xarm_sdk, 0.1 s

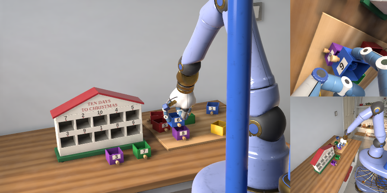R 491 65 96, 39 0 -92, 92 -6 39, 49, tips 0 29 102, 31 15 148, -30 15 149. Base. Camera -856 625 683, 90 -29 -32, -32 -95 -5
arm.set_servo_cartesian([491.3, 65.1, 96.2, 157.1, -1.4, 87.1])
arm.set_gripper_position(292)
arm.move_thumb(0.0, 28.7, 101.8)
arm.move_index(31.3, 14.8, 148.5)
arm.move_middle(-30.2, 15.4, 148.7)
base.move(0.0, 0.0, 0.0)

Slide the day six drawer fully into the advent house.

arm.set_servo_cartesian([470.3, 118.4, 93.0, 157.8, -1.7, 88.1])
arm.set_gripper_position(205)
arm.move_thumb(0.0, 28.6, 101.9)
arm.move_index(21.5, 12.8, 146.4)
arm.move_middle(-20.8, 13.8, 146.9)
